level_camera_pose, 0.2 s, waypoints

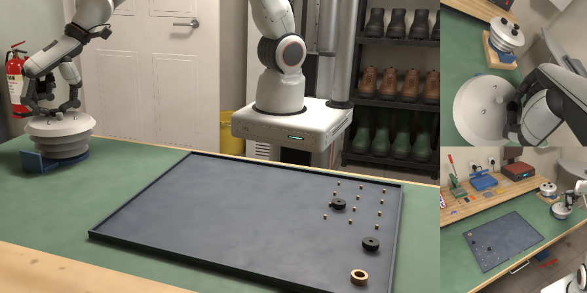R -408 340 1081, -1 100 0, -87 -1 -50, 9, tips 24 44 155, 26 85 158, 9 63 99, -14 58 88, -31 57 80. Base. Camera 1263, 0 36 93, 100 0 0
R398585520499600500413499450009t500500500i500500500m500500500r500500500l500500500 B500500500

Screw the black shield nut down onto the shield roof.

R398585520499600500413499450012t502496499i499504499r500500499
